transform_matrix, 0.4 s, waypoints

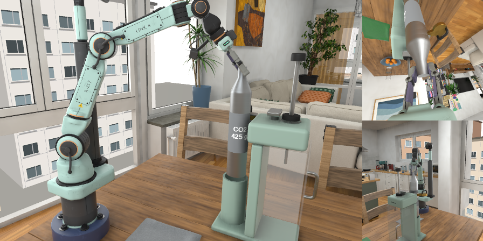R 404 264 503, 53 33 -78, -54 84 0, 23. Camera 606 -471 551, -46 85 -26, 88 48 1
matrix: -0.661 -0.537 0.525 0.404 -0.422 0.844 0.332 0.264 -0.621 -0.002 -0.784 0.503; gripper: 0.023

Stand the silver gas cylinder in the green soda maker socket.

matrix: -0.661 -0.537 0.525 0.403 -0.421 0.844 0.332 0.263 -0.621 -0.002 -0.784 0.393; gripper: 0.000
